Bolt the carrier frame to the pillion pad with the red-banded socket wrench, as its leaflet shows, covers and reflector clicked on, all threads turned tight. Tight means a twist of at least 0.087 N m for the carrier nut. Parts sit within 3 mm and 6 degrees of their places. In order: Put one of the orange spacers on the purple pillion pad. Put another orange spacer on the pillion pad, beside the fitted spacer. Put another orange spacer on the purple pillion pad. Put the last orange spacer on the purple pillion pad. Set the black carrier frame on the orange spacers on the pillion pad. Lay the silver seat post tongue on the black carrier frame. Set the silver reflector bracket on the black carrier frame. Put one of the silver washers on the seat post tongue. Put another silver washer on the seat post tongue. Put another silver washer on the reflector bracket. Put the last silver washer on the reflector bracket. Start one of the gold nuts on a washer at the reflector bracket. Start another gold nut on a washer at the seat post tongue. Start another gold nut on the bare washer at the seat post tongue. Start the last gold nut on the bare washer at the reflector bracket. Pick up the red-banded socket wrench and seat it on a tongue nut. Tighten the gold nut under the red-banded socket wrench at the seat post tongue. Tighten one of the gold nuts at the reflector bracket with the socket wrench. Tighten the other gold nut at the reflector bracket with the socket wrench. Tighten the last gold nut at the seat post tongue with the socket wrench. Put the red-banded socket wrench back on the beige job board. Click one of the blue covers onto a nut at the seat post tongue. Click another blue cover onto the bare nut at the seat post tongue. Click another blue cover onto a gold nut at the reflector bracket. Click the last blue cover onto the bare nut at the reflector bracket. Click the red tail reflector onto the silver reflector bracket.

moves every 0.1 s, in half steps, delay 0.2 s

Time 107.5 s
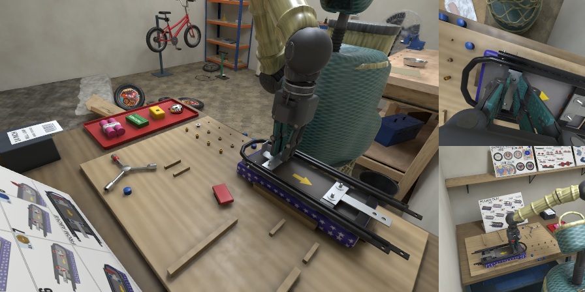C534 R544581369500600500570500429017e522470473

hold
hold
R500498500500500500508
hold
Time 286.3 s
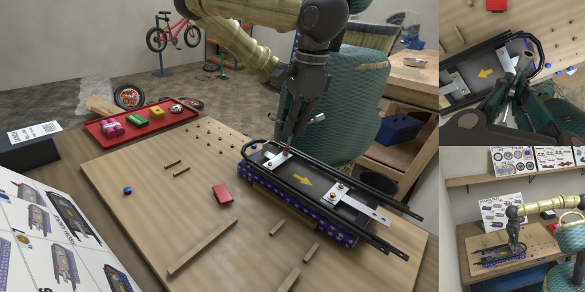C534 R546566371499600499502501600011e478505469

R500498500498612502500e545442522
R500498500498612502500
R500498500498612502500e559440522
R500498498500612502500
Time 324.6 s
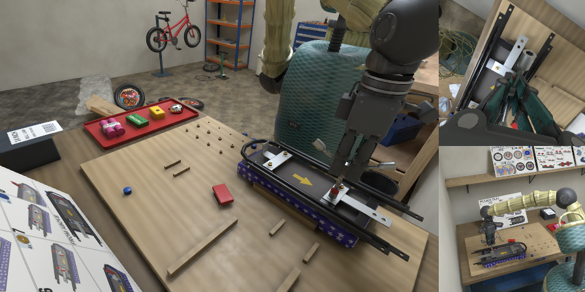C534 R562566334500600500445500416011e541477447

R500500500500500500540
R500500500500500500538
hold
hold
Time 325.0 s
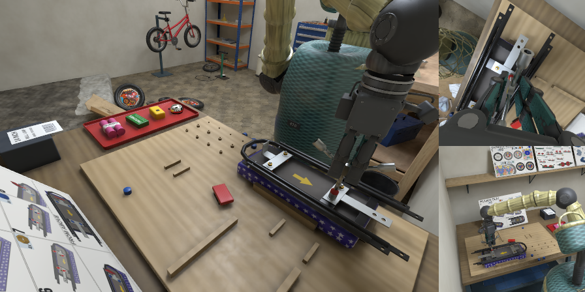C534 R562566334500600500445500416025e541477447

R500486500500492500500
R500464500500482500500
R500452502500460500500e473502508
R502450502500434500500e453512504
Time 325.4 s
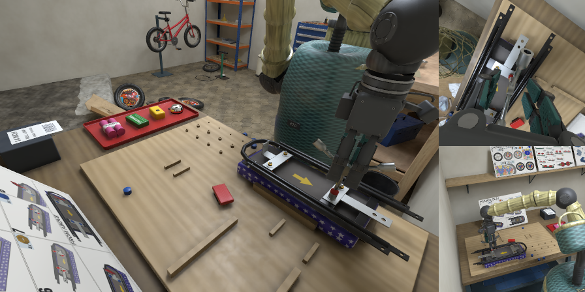C534 R562565334500600500448500415054e540477448

R500460500500414500500e444520498
R498474500500400500500e441528492
R500486500500392500500e437536487
R500496500500392500500e440540483
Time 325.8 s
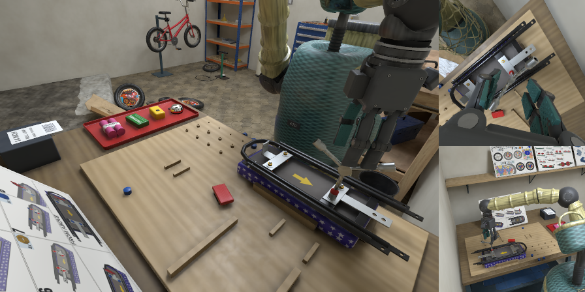C534 R562555334500600500492500400054e532479448

R500500500500392500500
R500502500500392500500e448544481
R502502500500392500500
R500502500500392498500e456546480
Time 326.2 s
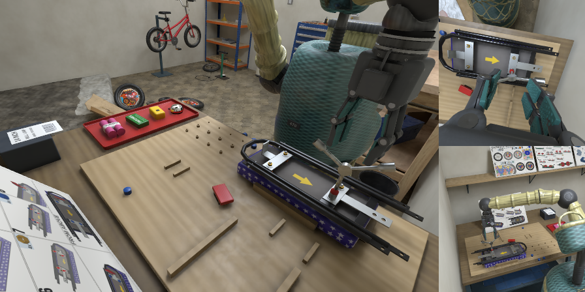C534 R562553334500600500560500420054e519487445

R500500500500392500500e459548478
R500500500500392500500
R502502500500392500500e467546477
R502502500500394500500
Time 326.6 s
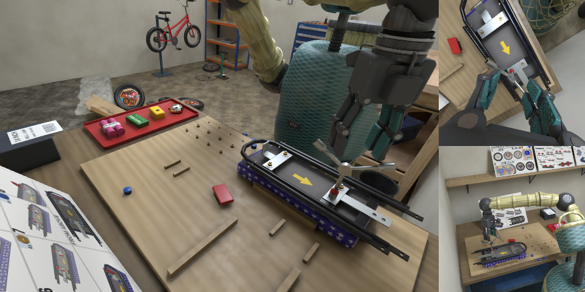C534 R562553334500600499600500502054e509498441

R500502500500392500500e475546478
R502500500500392500500
R500500500500394500500e479544479
R500500502500396500500
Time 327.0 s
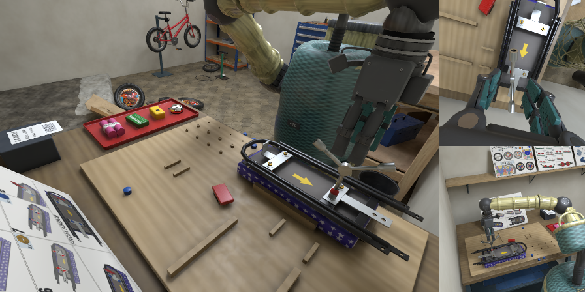C534 R562553334500600500566500575054e502508437

R500502500500396500500e484540482
R502500500500396500500
R502502500500398500500e488540482
R502500500500396500500
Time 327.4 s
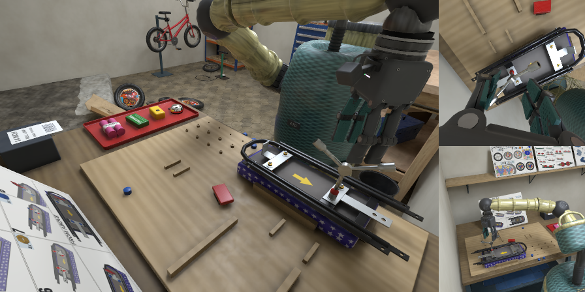C534 R562553334500600499491501600054e498517433

R500500500500396500500e492536483
R502500500500398500500
R500502500500398500500e494534483
R500500500500396498500
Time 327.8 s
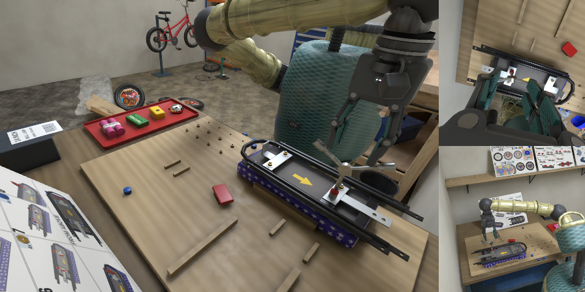C534 R562553334500600499423500563054e496525429

R500502500500398498500
R500504500500408500500e503482508
R502512502500422500500e504468517
R500532502500456500500
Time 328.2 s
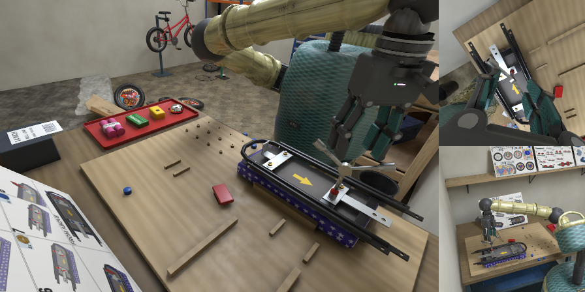C534 R562553334501600500401501490054e495531426

R498552500500486500500
R498556498
R502546500e486524498
R502522500e492516497
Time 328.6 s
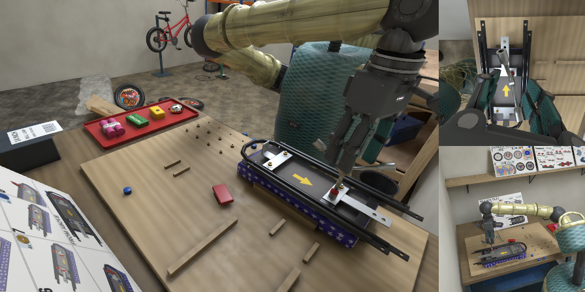C534 R562560334500600500411500454054e494529428

R500506500
hold
hold
R500500500500532500460
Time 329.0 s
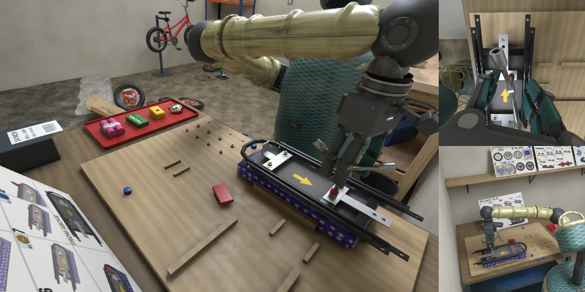C534 R562566334500600500411500454054e492532428

R500500500500564500460e505478509
R502498500500584502460e507474511
R500498500500596502471
R500498500500602500500e508464515
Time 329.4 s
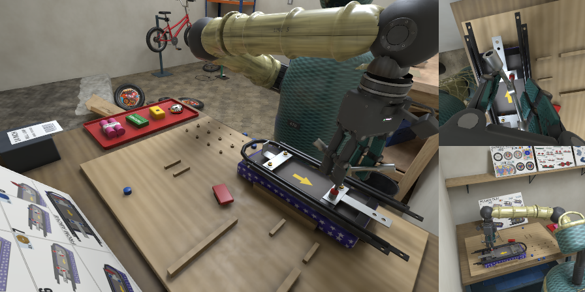C534 R562566334500600500403500477038e492529429

R500498500500602500500
R500498500500604500500e512462514
R500498500500606500497
R500498500500606500500e518458517
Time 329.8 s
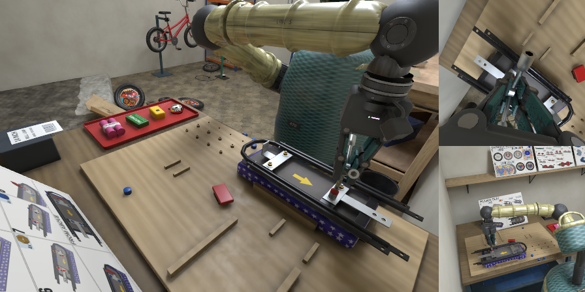C534 R562566334500600500413500550011e495521432

R500498500500608502500e522460515
R500498500500608502500
R500498500500608502500e528452516
R500498500500608500500
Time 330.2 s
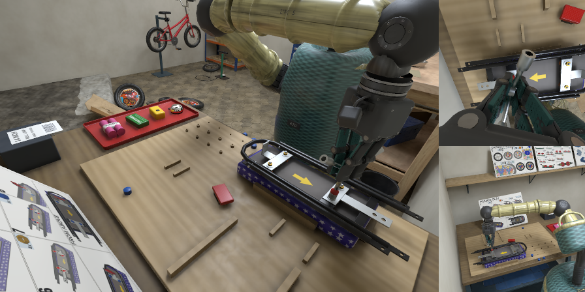C534 R562566334500600500478500597011e499513435

R500498500500610500500e534452517
R500496500502610502500
R500496500502612502500e546452517
R502498500500612502500
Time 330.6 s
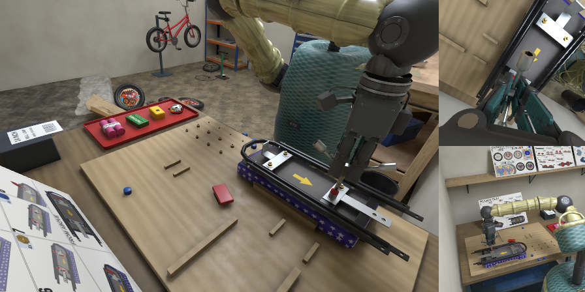C534 R562566334501600500558500582011e505502439

R500498500500612500500e550452517
R500496500500612500500
R500498500500612500500e558454516
R502498500500612502500
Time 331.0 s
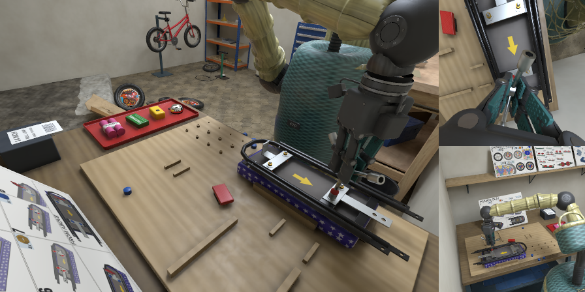C534 R562566334500600500600500509011e516491443

R502498500500612502500e569460514
R502498500500608500500
R500496500500598500500
R500496500500590500500e553478507
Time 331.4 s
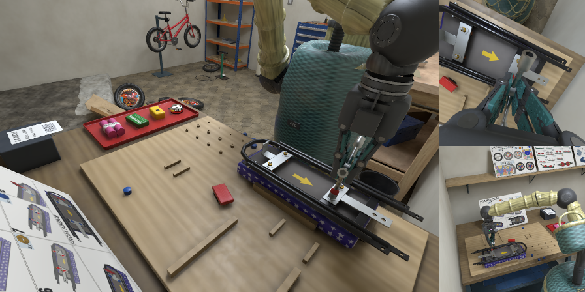C534 R562566334500600500579500438011e530482446

R500498500500586502500e526490504
R498500500500586500500e506498501
R500500500500584500500e492502501
R500498500500580500500e498500500
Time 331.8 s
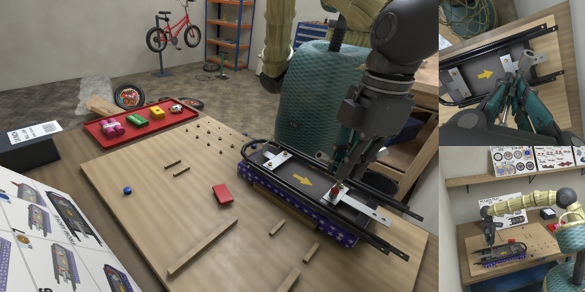C534 R562566334500600500508500400011e541477447

R500498500500568500500e494502501
R502498500500538500500
hold
hold
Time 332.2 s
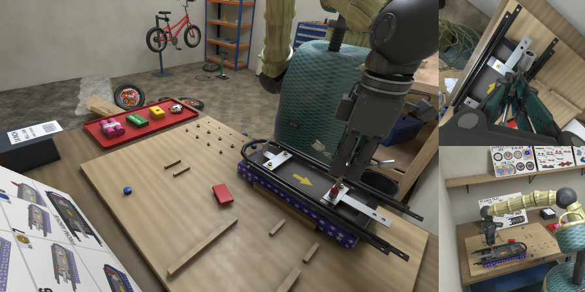C534 R562566334500600500450500413011e540477447

hold
R500500500500500500540
R500500500500500500540
R500498500500500500540
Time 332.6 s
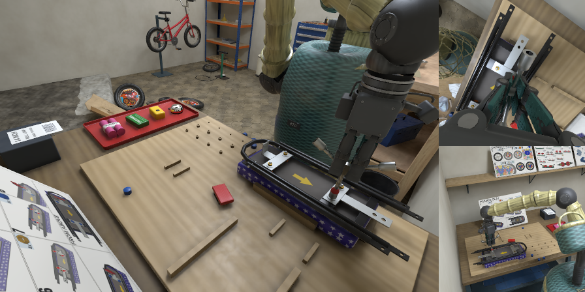C534 R562566334500600500446500416011e540477447

R500500500500500500522e494500501
R500500500e494500501
R500486500500494500500e494500503
R500466500500482500500e489500507
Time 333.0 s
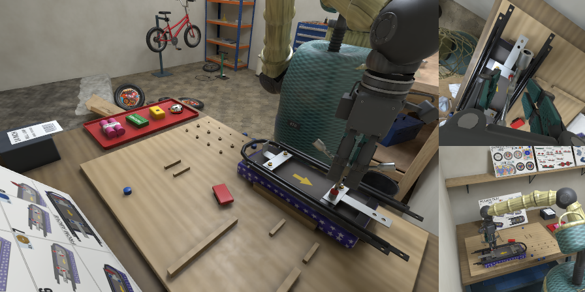C534 R562566334500600500446500416054e540477447

R500452502500460500500e475504507
R500450502500434500500e459510504
R498460500500412500500e446520498
R500474500500400500500e441530492
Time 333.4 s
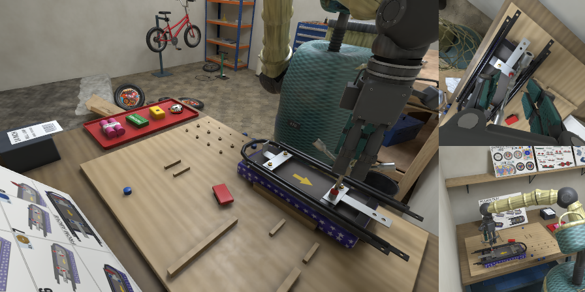C534 R562560334500600500460500408054e537478448

R500486500500394500500e439536487
R500496500500392500500e442540484
R500500500500392500500
R500502500500392500500e448544481
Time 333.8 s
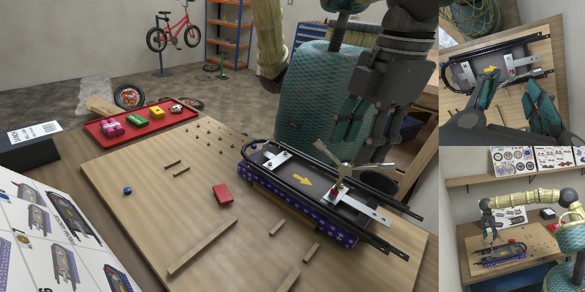C534 R562553334500600500522500403054e524483447

R502502500500392500500
R500502500500392500500e456546480
R500500500500392500500
R500502500500392500500e463548479
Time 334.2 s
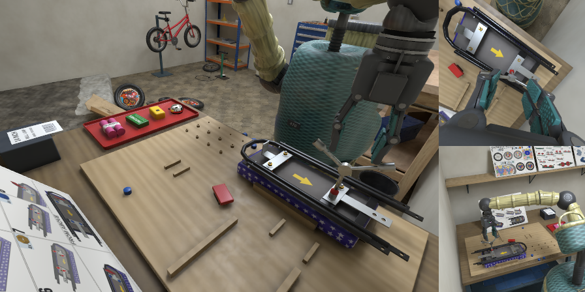C534 R562553334500600500592500461054e513493443

R502502500500392500500
R502502500500392500500e471546478
R502500500500392500500
R500500500500392500500e477546479
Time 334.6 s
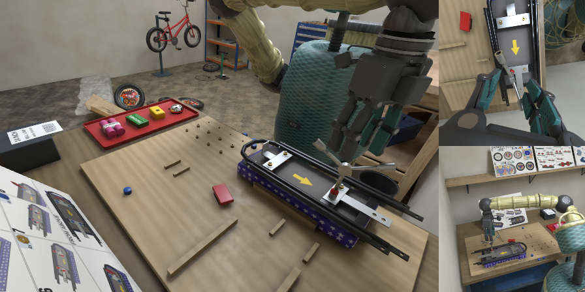C534 R562553334500600499591500542054e505503439

R500500500500394500500
R500502500500396500500e483542479
R502500500500396500500
R502500500500396500500e488540482
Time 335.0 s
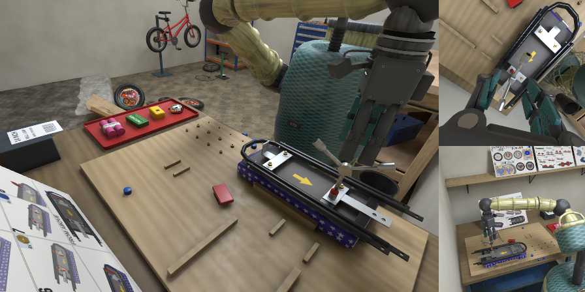C534 R562553334500600499531500595054e499513435

R502500500500398500500
R500502500500398500500e490538482
R500500502500396500500
R500502500500396500500e495536481
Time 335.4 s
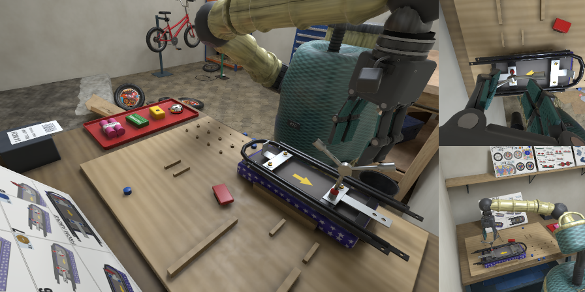C534 R562553334500600499453501588054e497521431

R502500500500398500500
R500502500500398500500e496532485
R500500500500398498500
R500504500500406500500e503480508
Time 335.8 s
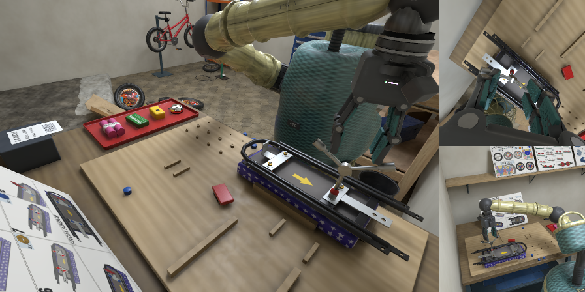C534 R562553334500600499407500538054e495529427

R502512500500422500500e503460519
R502530502500456500500
R498554500
R496558497
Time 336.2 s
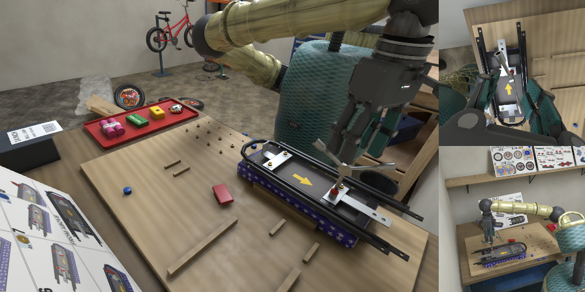C534 R562554334500600500406500466054e495527428

R500544500
R502522500e492516499
hold
hold
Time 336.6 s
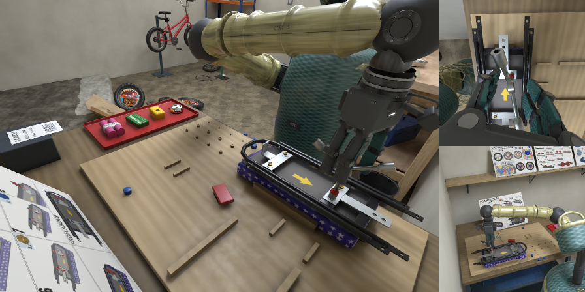C534 R562565334500600500411500454054e492531428

R502498502
R502500500500506500460
R500500500500534500460
R500498500500564500460e503480508
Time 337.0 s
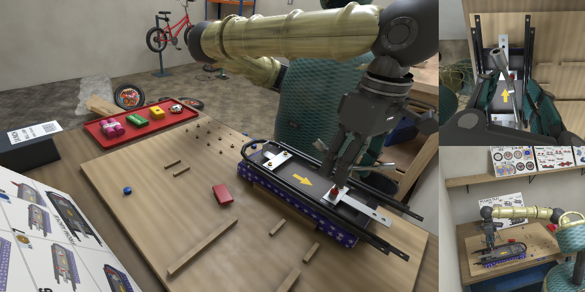C534 R562566334500600500411500455054e492532428

R500498500500584502469
R500500500500596502500e508468513
R500498500500604500497
R500498500500606500500e510464516
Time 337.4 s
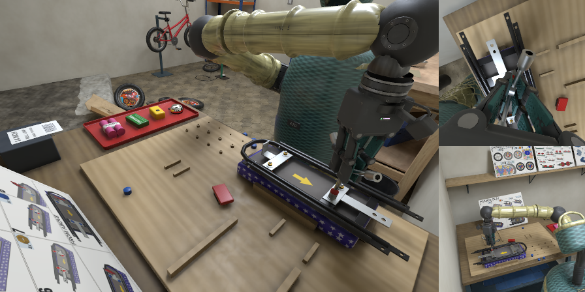C534 R562566334500600500400500496012e493527430

R500498500500606500500
R500498500500606500500e516458516
R500498500500606502500e518460515
R500498500500608502500
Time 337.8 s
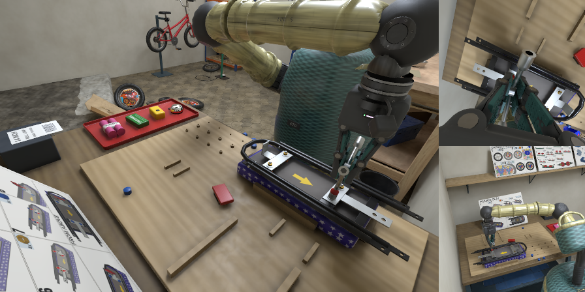C534 R562566334500600500428500569011e496519433

R500498500500608500500e524454517
R500498500500606500500
R500498500500608500500e530454516
R500498500502610502500
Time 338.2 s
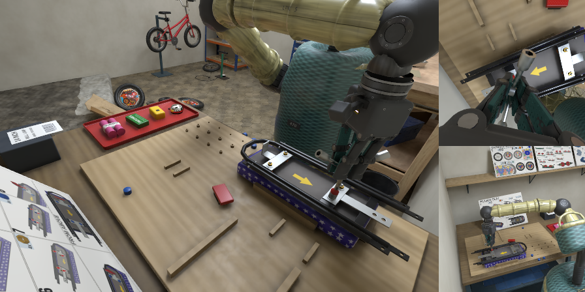C534 R562566334500600500502500600011e500510436

R500498500502612502500e540452516
R500496500500612502500
R500498500500612500500e546452519
R502496500500612500500
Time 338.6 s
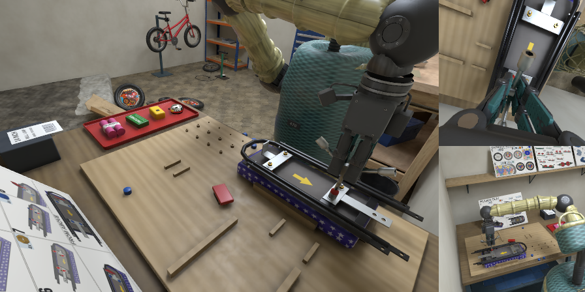C534 R562566334500600500576500565011e508499440

R500498500500612502500e554454516
R500498500500610502500
R500498500500610500500e563458515
R500496500500612500500
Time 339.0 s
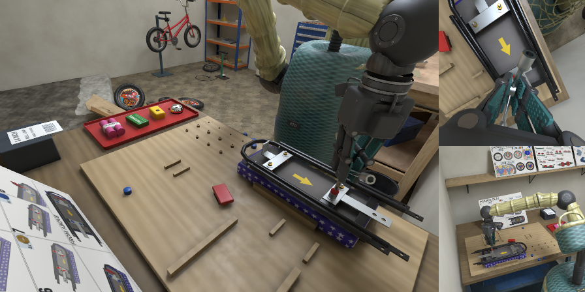C534 R562566334501600500600499495011e519489444

R502496500500612500500e575462512
R502496500500612502500
R500498500500606502500e551478507
R500498500500596500500e522492503
